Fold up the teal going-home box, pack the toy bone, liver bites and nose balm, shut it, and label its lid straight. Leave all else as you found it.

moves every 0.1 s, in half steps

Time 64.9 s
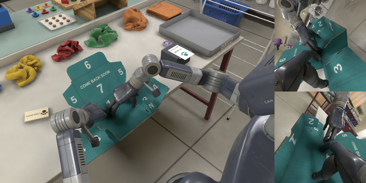C544 R484685415492599512411498455082t513499624i523595625m507596626r490541565l479540558e581661434 L455682393476593529435507425074t515498624i524409626m507408625r490460566l479461560e462671295

L500500497
L496492487501502499500m499499500
L489482474504502496500
L472480466506502497500m499501500
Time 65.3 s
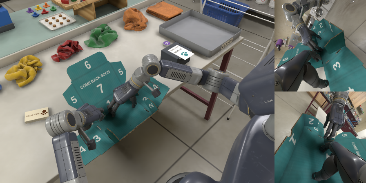C544 R484685415492599512411498455082t513499624i523595625m507596626r490541565l479540558e581661434 L453679389478592532434510426074t515498624i524409626m506407625r490460566l479461560e462671293

L458482463503502497500
L452486472
L453490476501500499500m500501500e492484486
L473482448510494493500
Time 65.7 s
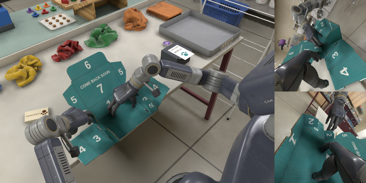C544 R484685415492599512411498455082t514499624i523595625m507596626r490541565l479540558e581661434 L443676382480592534434513426074t515498624i524409626m506408625r490460566l479461560e461669289

L493474414518488490500
L507480397523486486500
L515492395523486483500
L524512403523486480500
